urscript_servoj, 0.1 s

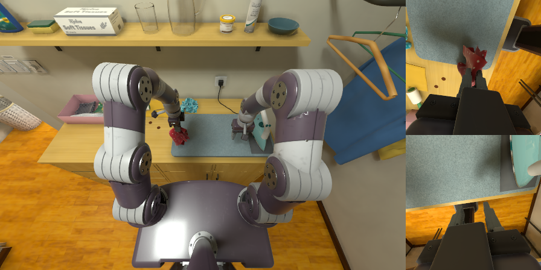R joints -1 11 25 111 -1 33 -1, 393 -186 1071, 0 -1 -100, 3 -100 1, 46. L joints -8 26 8 108 0 38 -82, 442 136 1077, 0 0 -100, -100 0 0, 12. Torso joints 816. Base. Head 0 57. Camera 13 1 1679, 54 0 -84, 0 -100 0
servoj([-0.0092, 0.1957, 0.4368, 1.9319, -0.0091, 0.5723, -0.0098]) # right
rq_move(130) # right
servoj([-0.1367, 0.4606, 0.1410, 1.8773, 0.0043, 0.6576, -1.4349]) # left
rq_move(222) # left
set_torso([0.816])
set_base([0.000, 0.000, 0.0000])
set_head([0.0014, 1.0000])

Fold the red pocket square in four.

servoj([-0.2202, 0.4342, 0.1537, 1.9093, 0.0045, 0.6401, -1.3526]) # left
rq_move(235) # left
set_base([0.000, 0.000, 0.0004])
